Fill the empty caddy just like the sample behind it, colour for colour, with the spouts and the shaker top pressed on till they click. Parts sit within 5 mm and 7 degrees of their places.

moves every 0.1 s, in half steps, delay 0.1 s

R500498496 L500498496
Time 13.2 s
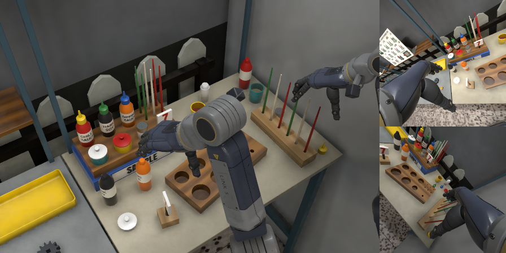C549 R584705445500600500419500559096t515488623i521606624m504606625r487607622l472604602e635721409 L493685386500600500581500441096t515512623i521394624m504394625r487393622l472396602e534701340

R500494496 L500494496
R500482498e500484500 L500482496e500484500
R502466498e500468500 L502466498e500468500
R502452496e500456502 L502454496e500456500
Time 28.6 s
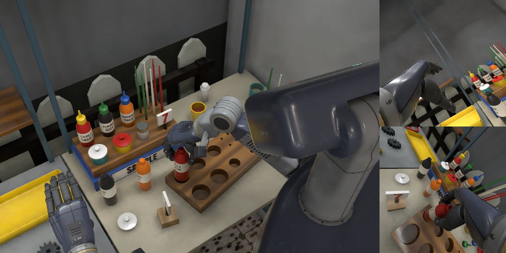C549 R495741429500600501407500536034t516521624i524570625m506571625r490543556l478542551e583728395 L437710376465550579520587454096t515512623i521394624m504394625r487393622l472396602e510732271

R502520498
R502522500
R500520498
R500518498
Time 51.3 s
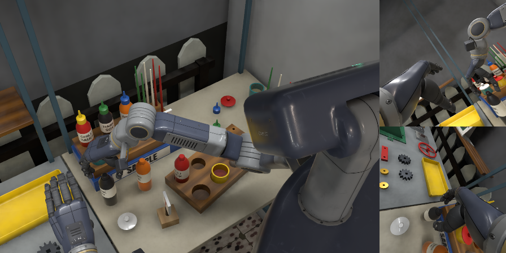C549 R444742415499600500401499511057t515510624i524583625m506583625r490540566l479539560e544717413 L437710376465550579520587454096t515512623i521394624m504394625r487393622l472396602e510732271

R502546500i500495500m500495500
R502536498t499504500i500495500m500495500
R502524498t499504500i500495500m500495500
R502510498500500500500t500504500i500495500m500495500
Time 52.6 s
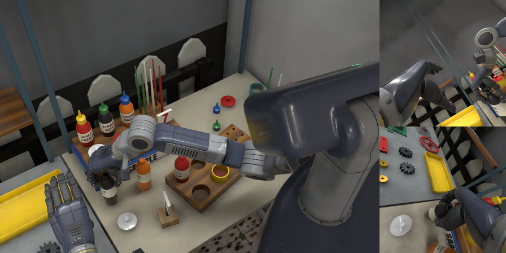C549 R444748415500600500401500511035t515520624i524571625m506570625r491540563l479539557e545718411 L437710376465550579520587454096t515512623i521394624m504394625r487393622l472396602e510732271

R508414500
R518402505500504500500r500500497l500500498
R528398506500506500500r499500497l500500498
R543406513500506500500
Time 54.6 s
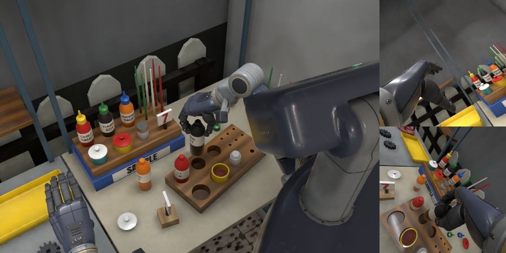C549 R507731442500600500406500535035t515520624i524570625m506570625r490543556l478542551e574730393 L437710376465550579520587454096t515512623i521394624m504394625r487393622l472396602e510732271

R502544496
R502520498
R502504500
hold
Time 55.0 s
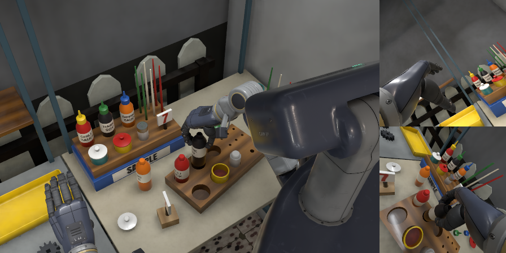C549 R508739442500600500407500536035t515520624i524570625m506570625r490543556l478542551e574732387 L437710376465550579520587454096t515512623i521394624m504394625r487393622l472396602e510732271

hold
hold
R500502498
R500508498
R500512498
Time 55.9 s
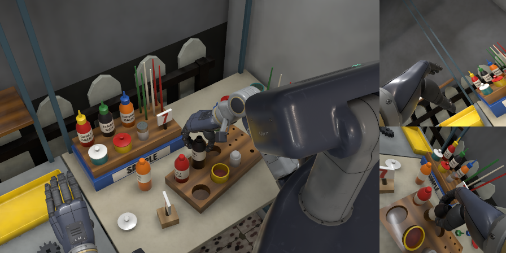C549 R508744442500600500407500536035t515520624i524570625m506570625r490543556l478542551e573732383 L437710376465550579520587454096t515512623i521394624m504394625r487393622l472396602e510732271

R500518498500500500500
R502516498
R502510498
hold
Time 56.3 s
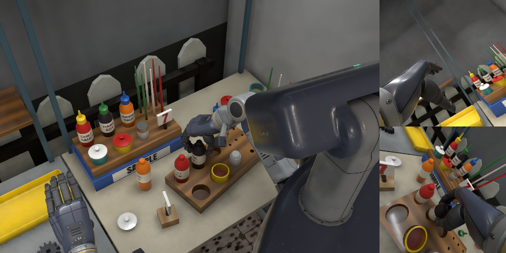C549 R508748442500600500407500536035t515520624i524570625m506570625r490543556l478542551e572733380 L437710376465550579520587454096t515512623i521394624m504394625r487393622l472396602e510732271

hold
Rt502517496i499492498m499492497
R502496500t500506499i500497499m500497499
Rt500499500i500501500m500501500
R500492498t500498500i500502500m501502500
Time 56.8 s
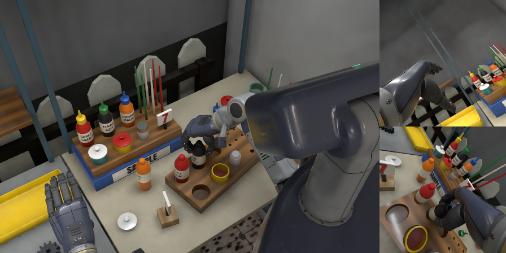C549 R508748442500600500407500536036t515520624i524571625m506570625r490543556l478542551e572733380 L437710376465550579520587454096t515512623i521394624m504394625r487393622l472396602e510732271

R500476498t500497500i500503500m500503500
R502460498t500496500i500504500m500504500
R502446498t500489500i500512500m500513500r500498504l501498503
R500436498t500489500i500513500m500514500r500499504l500499503
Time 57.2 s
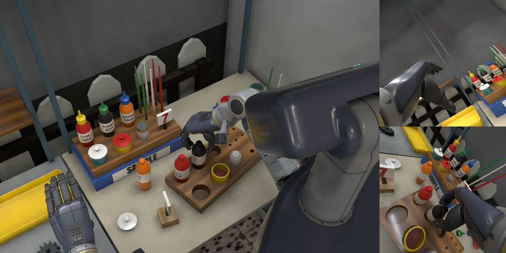C549 R508742442500600500407500536044t515516624i524575625m506575626r490543556l478542551e573732386 L437710376465550579520587454096t515512623i521394624m504394625r487393622l472396602e510732271

R492440496500502500500t500492500r500498507l500499504
R482450493500506500500r500500504l500499502
R459460484498510500500r500500504l501498504
R434466476498512500500r500500502
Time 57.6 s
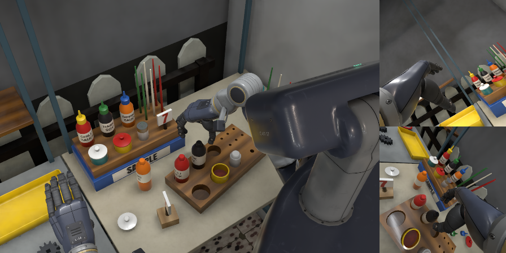C549 R505730441500600500408500539066t515506624i524587625m506587626r490541562l478540555e572729397 L437710376465550579520587454096t515512623i521394624m504394625r487393622l472396602e510732271

R414476469500514500500r500500502l501499504e469478554
R405490462502516500500r500500502l500500502e461478548
R403504458500516500500r500499501e452484533
R407516458500514500500r500499501e447486521
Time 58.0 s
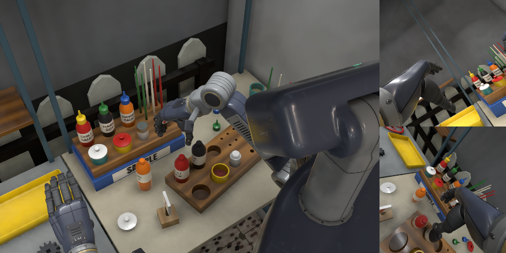C549 R486726434501600500413501549066t515506624i524587625m506587626r490541565l479539559e564724407 L437710376465550579520587454096t515512623i521394624m504394625r487393622l472396602e510732271

R420524465500514502500
R438530472500514502500
R463530480500510502500
R483526489500506502500
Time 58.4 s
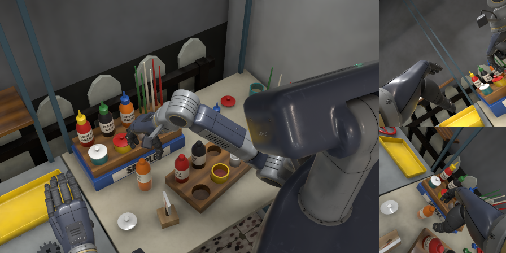C549 R469732427501600499418501557066t515506624i524587625m506587626r490540566l479539559e556723408 L437710376465550579520587454096t515512623i521394624m504394625r487393622l472396602e510732271

R496516496
hold
hold
hold
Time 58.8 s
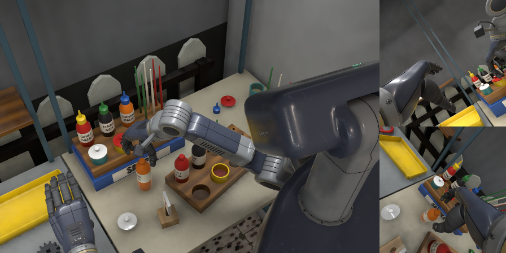C549 R468735427500600499419500559066t515506624i524587625m506587626r490540566l479539559e556724407 L437710376465550579520587454096t515512623i521394624m504394625r487393622l472396602e510732271

hold
R502508500502500500500t500505500i500495500m500495500
R502518502
R502532500i500495500m500495500
R502542498t500504500i500495500m500495500
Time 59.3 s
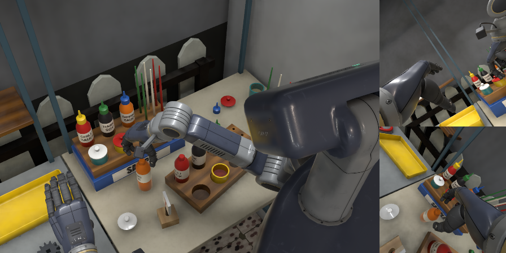C549 R468738427500600500419500559058t515510624i524583625m506583626r490540566l479539559e558725404 L437710376465550579520587454096t515512623i521394624m504394625r487393622l472396602e510732271

R502546498t500504500i500495500m500495500
R502544500t500504500i500495500m500495500
R502536500t500504500i500495500m500494500
R502524498t500504500i500495500m500494500
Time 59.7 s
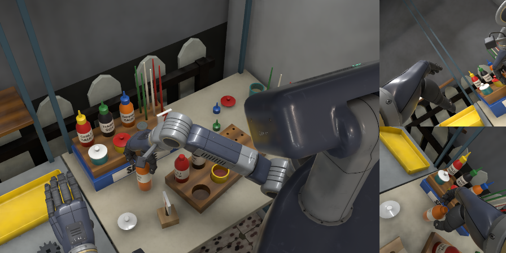C549 R468748427500600500419500559048t515514624i524577625m506578626r490540566l479539559e560728399 L437710376465550579520587454096t515512623i521394624m504394625r487393622l472396602e510732271

R502512498t500504500i500495500m500494500
Rt500504500i500495500m500494500
Rt500504500i500495500m500494500
Rt499500500i500495500m500499500
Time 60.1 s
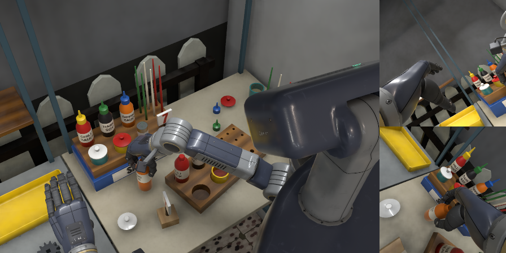C549 R468750427500600500419500559038t515518625i524571625m506571626r490540566l479539559e561728398 L437710376465550579520587454096t515512623i521394624m504394625r487393622l472396602e510732271

Rt500506499i499499500m500497499
Rt501515498i499496499m500494498r500500498l500501498
Rt502523495i499492498m500490496r500500497l501500497
Rt502522495i499490497m499489496l501501497
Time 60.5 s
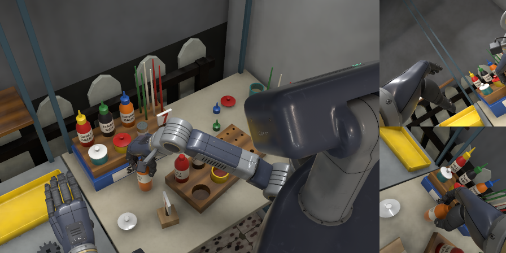C549 R468750427500600500419500559036t515519624i524570626m506570626r490540565l478539558e561728398 L437710376465550579520587454096t515512623i521394624m504394625r487393622l472396602e510732271

Rt502523494i499488497m499487495r500500497l501501498
Rm499487496r500500497l500500498
Rl500500498
R502496500r500500497l500500498
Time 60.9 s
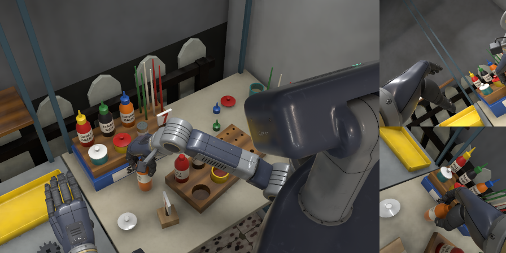C549 R468750427500600500419500559035t515520624i524570625m506570625r490540561l479540555e561728398 L437710376465550579520587454096t515512623i521394624m504394625r487393622l472396602e510732271

R502480500
R502460500500502500500r500501497l500501498e490488527
R504436502500508500500e480482539
R509416509500516500500e473476544
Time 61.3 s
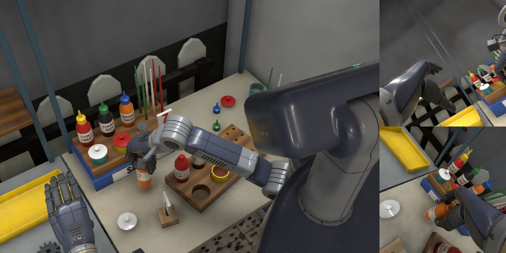C549 R468745427500600500420500560035t515520624i524570625m506569626r490541558l479541553e559726403 L437710376465550579520587454096t515512623i521394624m504394625r487393622l472396602e510732271

R515410521500522500500r499501499l500501498e469472544
R524414535500526500500e473472544
R537428552500526500500e486476537
R550444569500526500500t501523495r500501499e500480532
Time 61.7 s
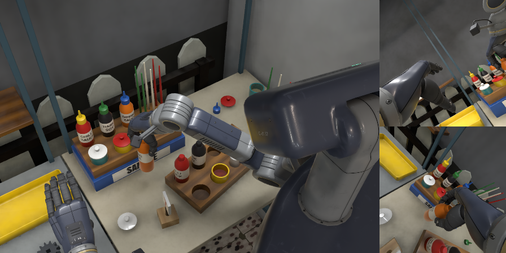C549 R472726433500600500431500573035t516520624i524570625m506569626r490542557l478542551e554721412 L437710376465550579520587454096t515512623i521394624m504394625r487393622l472396602e510732271

R561460578500526500500e512484525
R565470582500526500500e517488521
R573482578500528500500e525496511
R578494565502528500500e532504500
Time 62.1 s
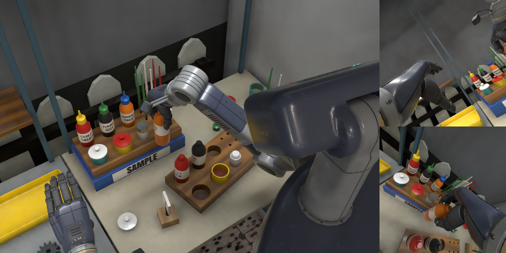C549 R485719451499600500447500585035t515520625i524569625m506569626r490542556l478542551e558719416 L437710376465550579520587454096t515512623i521394624m504394625r487393622l472396602e510732271

R583510543502526498500
R588522523500526498500
R590534500500526500500
R591544482500526500500
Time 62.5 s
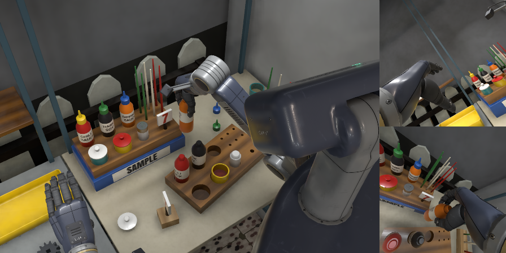C549 R504722459500600500465500594035t515520625i524569625m506569626r490542556l478542551e567724407 L437710376465550579520587454096t515512623i521394624m504394625r487393622l472396602e510732271

R578554473500526500500
R560558472502524500500
R537552480502516498500
R517542489500508498500
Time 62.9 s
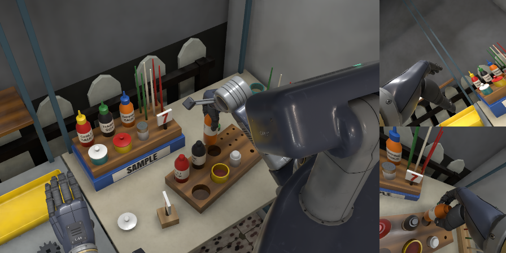C549 R519734455499600500483499599035t515520625i524569625m506569626r490542556l478542551e570732387 L437710376465550579520587454096t515512623i521394624m504394625r487393622l472396602e510732271

R506524496
hold
hold
hold
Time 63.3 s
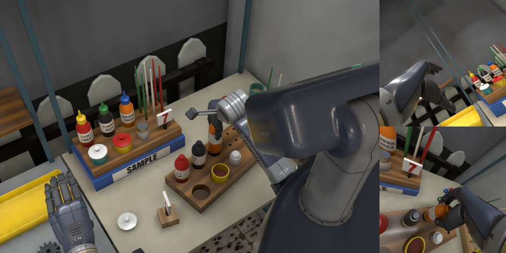C549 R520739454500600500485500599035t515520625i524569625m506569626r490542556l478542551e570732383 L437710376465550579520587454096t515512623i521394624m504394625r487393622l472396602e510732271

hold
R500504500502500498500
R500512502502500496500
R500516500
R500516498
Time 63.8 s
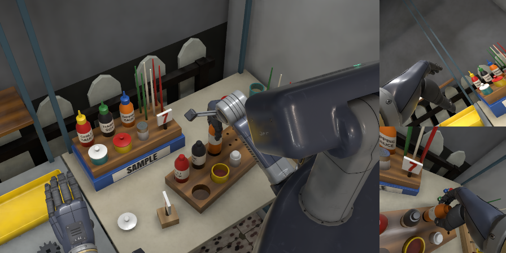C549 R520741454502600501485499599035t515520625i524569625m506569626r490542556l478542551e570733382 L437710376465550579520587454096t515512623i521394624m504394625r487393622l472396602e510732271

R502518498
R502522498
R502522498
R502520498
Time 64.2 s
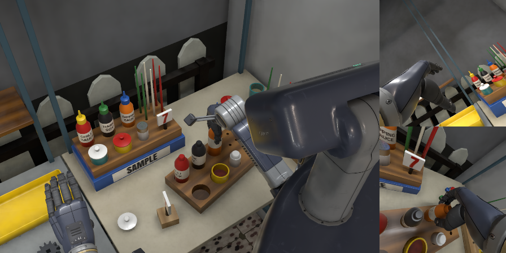C549 R520745454502600501485499599035t515520625i524569625m506569626r490542556l478542551e570733378 L437710376465550579520587454096t515512623i521394624m504394625r487393622l472396602e510732271

R502514498
R502508498
hold
hold
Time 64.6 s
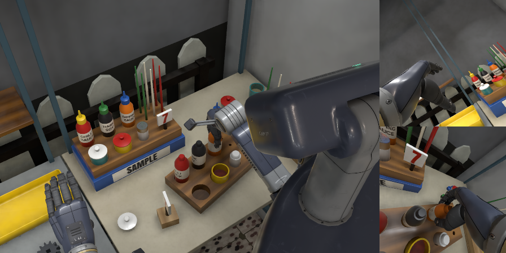C549 R520748454502600501485499599035t515520625i524569625m506569626r490542556l478542551e570733376 L437710376465550579520587454096t515512623i521394624m504394625r487393622l472396602e510732271

Rt500518496i498492498m500491497
R500498500t500506499i499497499m500497499
R500496500t500499500i500501500m500501500
R500492498t500498500i501502500m500502500
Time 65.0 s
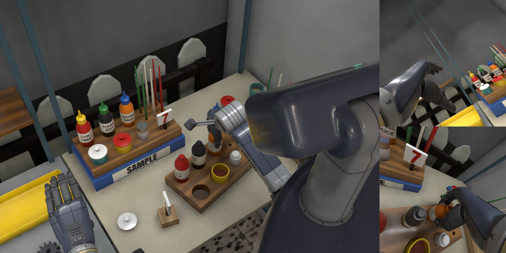C549 R520748454502600501485499599037t515518625i524570625m506570626r490542556l478542551e570733376 L437710376465550579520587454096t515512623i521394624m504394625r487393622l472396602e510732271

R502476498t500497500i501503500m500503500
R502458498t500496500i500504500m500504500
R502438498t500491500i500511500m500512500r500500503l500499504
R500426500t500494500r500499504l500499503e505486574
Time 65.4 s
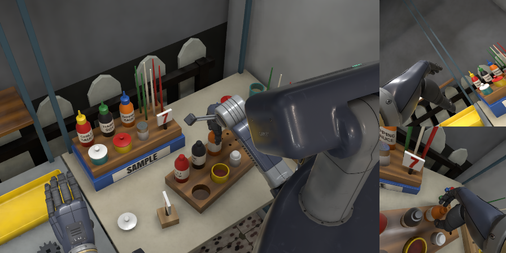C549 R520740454502600501485499599047t515513625i524576625m506576626r490542557l478541551e570733383 L437710376465550579520587454096t515512623i521394624m504394625r487393622l472396602e510732271

R501432510500502500500m500508499r500500505l501498506e503482582
R503448522500508500500i499503500r500500504l500500503e499480574
R504470540500518500500r500500504l500500503
R508490558500526500500r500500502l500500502
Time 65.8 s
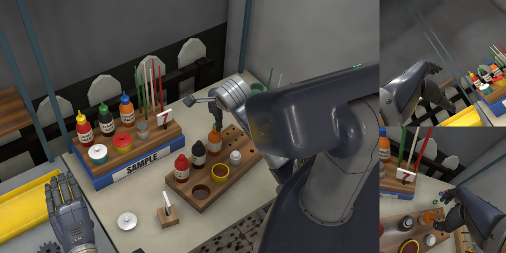C549 R521728459502600501492499600059t515510625i524583625m506584625r490542562l478540556e570729398 L437710376465550579520587454096t515512623i521394624m504394625r487393622l472396602e510732271

R513518575498528502500t500501500r500500502
R517542583500530502500
R515562579500530502500r500499501l500500501
R510576569500530502500r500499501
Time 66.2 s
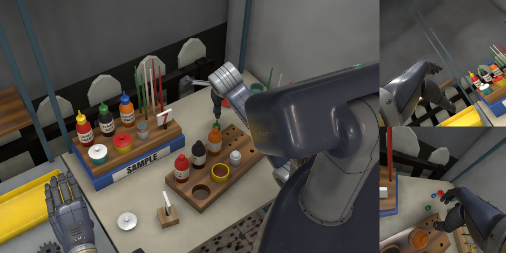C549 R523737477501600500514500599058t515510625i523583625m506584625r490542564l478540558e568726405 L437710376465550579520587454096t515512623i521394624m504394625r487393622l472396602e510732271

R505584550502530502500
R502582530502530500500r500499501
R499566512502522500500l501499501e496500496
R500546502502512502500
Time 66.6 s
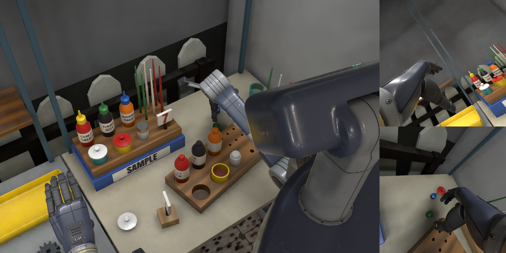C549 R523753485500600499534500594058t515510625i523583625m506584625r490540565l478540559e566726405 L437710376465550579520587454096t515512623i521394624m504394625r487393622l472396602e510732271

R502524498
hold
hold
hold
hold
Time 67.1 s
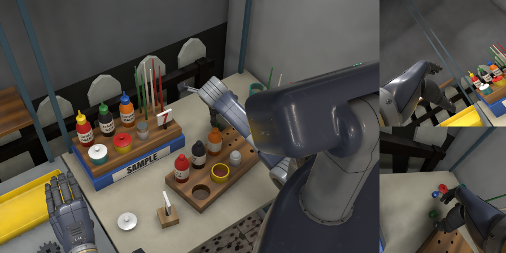C549 R524757485500600500536500593058t515510625i523583625m506584625r490540566l479539560e567726404 L437710376465550579520587454096t515512623i521394624m504394625r487393622l472396602e510732271

R502504498t500505500i500495500m500495500
R502510498500502498500
R502518498i500495500
R500524498t500504500i500495500m500495500
R500530496t500504500i500495500m500495500
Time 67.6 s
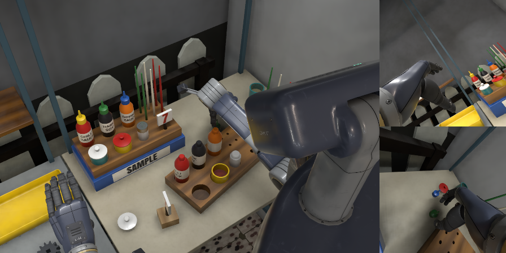C549 R524760485501600500537500593049t515515625i523578625m506579625r490540566l479539560e566726403 L437710376465550579520587454096t515512623i521394624m504394625r487393622l472396602e510732271

R500530498t500504500i500495500
R502528498t500504500i500495500m501495500
R502526498t500504500i500495500m501495500
R500520498t500504500i500495500
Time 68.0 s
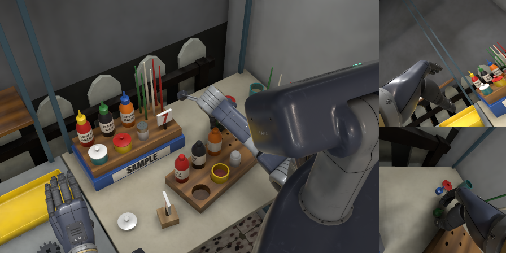C549 R524766485501600500536500593038t515519625i523572625m506573625r490540566l479539560e566727402 L437710376465550579520587454096t515512623i521394624m504394625r487393622l472396602e510732271

R500512498t500505500i500495500m500495500
Rt500505500i500495500m500495500
R502500498t500505500i500495500m500495500
Rt500505500i500495500m500495500
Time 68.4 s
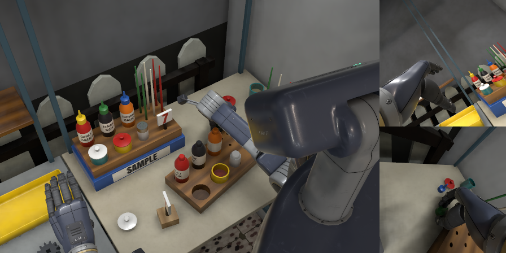C549 R524769485501600500536500593026t515525625i523566625m507567625r490540566l479539560e566727401 L437710376465550579520587454096t515512623i521394624m504394625r487393622l472396602e510732271

Rt500505500i500495500m500495500
Rt500506500i500494500m500495500
Rt500504499i500498500m500499500
R500496498t500512496i499495498m499496498r500500498l500500498
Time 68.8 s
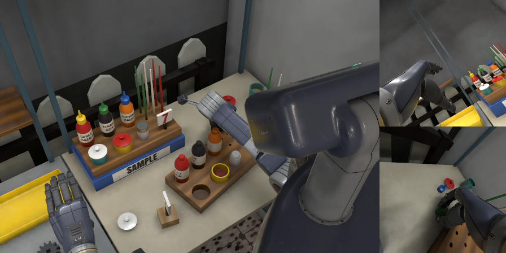C549 R524769485501600500536500593020t515527625i524562626m507563626r490540566l479539560e566727401 L437710376465550579520587454096t515512623i521394624m504394625r487393622l472396602e510732271

R500482498t501519493i499492496m499493496r500500497
R498462494502496500500t502521493i498490496m499491496l501500497
R491440483502486500500i498489496m500490496r500500497l501501497
R482426469500478500500r500500497
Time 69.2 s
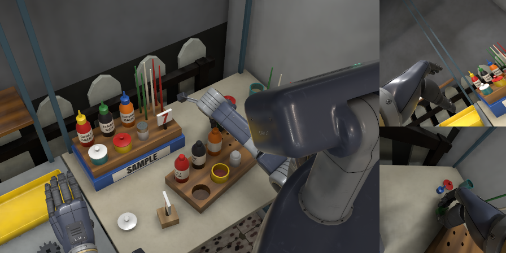C549 R523764484501600500534499594017t515530624i524562625m506563625r490540563l479539557e567727401 L437710376465550579520587454096t515512623i521394624m504394625r487393622l472396602e510732271

R471420456500472500500l500500498e508500502
R465420446500466500500r500500497l500500498
R460422438500464500500
R458426432498464500500r500501497l500501498
